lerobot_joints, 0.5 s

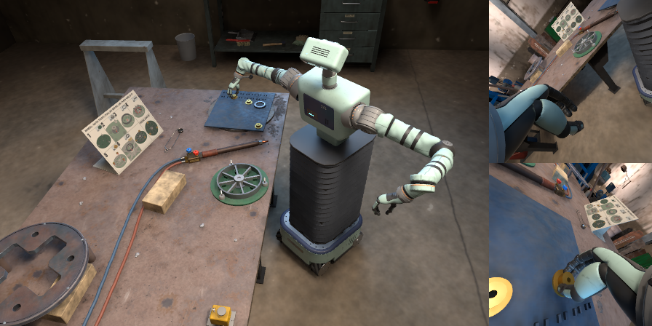R joints -31 51 66 50 121 -96 -49, 42 -762 78, 0 0 -100, 100 -7 0, 19, tips 13 24 104, 20 55 105, 5 57 105. L joints -33 74 51 102 145 -99 -26, 298 518 243, 0 0 -100, -64 77 0, 19, tips 13 -24 104, 18 -56 106, 3 -55 105. Torso joints 230. Base. Camera 1231 957 1361, -43 -61 -67, -78 63 -7
{"right_j1.pos": -31.4, "right_j2.pos": 51.5, "right_j3.pos": 66.1, "right_j4.pos": 50.4, "right_j5.pos": 120.6, "right_j6.pos": -96.1, "right_j7.pos": -48.7, "right_grip.pos": 24, "right_thumb_x.pos": 13.0, "right_thumb_y.pos": 24.1, "right_thumb_z.pos": 103.7, "right_index_x.pos": 19.7, "right_index_y.pos": 54.6, "right_index_z.pos": 104.8, "right_middle_x.pos": 5.1, "right_middle_y.pos": 57.0, "right_middle_z.pos": 104.6, "left_j1.pos": -32.5, "left_j2.pos": 74.3, "left_j3.pos": 50.8, "left_j4.pos": 102.0, "left_j5.pos": 145.2, "left_j6.pos": -99.3, "left_j7.pos": -26.2, "left_grip.pos": 23, "left_thumb_x.pos": 12.8, "left_thumb_y.pos": -24.2, "left_thumb_z.pos": 104.1, "left_index_x.pos": 17.9, "left_index_y.pos": -55.7, "left_index_z.pos": 105.8, "left_middle_x.pos": 3.2, "left_middle_y.pos": -55.1, "left_middle_z.pos": 104.8, "t1.pos": 229.7, "forward.pos": 0.0, "left.pos": 0.0, "turn_left.pos": 0.0}

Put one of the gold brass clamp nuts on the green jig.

{"right_j1.pos": -32.4, "right_j2.pos": 51.9, "right_j3.pos": 66.6, "right_j4.pos": 51.5, "right_j5.pos": 121.7, "right_j6.pos": -96.9, "right_j7.pos": -47.2, "right_grip.pos": 5, "right_thumb_x.pos": 15.0, "right_thumb_y.pos": 52.6, "right_thumb_z.pos": 91.2, "right_index_x.pos": 17.7, "right_index_y.pos": 41.1, "right_index_z.pos": 99.8, "right_middle_x.pos": 5.0, "right_middle_y.pos": 41.9, "right_middle_z.pos": 98.6, "left_j1.pos": -32.5, "left_j2.pos": 74.3, "left_j3.pos": 50.8, "left_j4.pos": 102.0, "left_j5.pos": 145.2, "left_j6.pos": -99.3, "left_j7.pos": -26.2, "left_grip.pos": 24, "left_thumb_x.pos": 12.9, "left_thumb_y.pos": -23.6, "left_thumb_z.pos": 104.2, "left_index_x.pos": 17.9, "left_index_y.pos": -55.8, "left_index_z.pos": 105.7, "left_middle_x.pos": 3.7, "left_middle_y.pos": -55.3, "left_middle_z.pos": 104.8, "t1.pos": 229.7, "forward.pos": 0.1, "left.pos": 0.0, "turn_left.pos": 0.0}
